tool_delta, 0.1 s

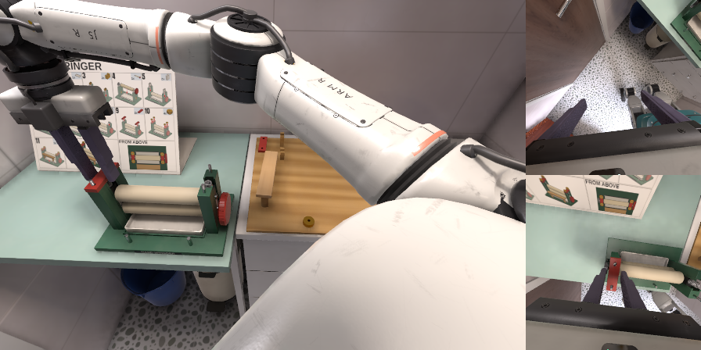R -317 306 346, 0 100 0, 100 0 -6, 34. L -388 158 -116, 0 100 0, 67 0 74, 128. Base. Head -48 42. Camera 1335, 0 67 74, 100 0 0

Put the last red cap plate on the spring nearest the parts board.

R500500491
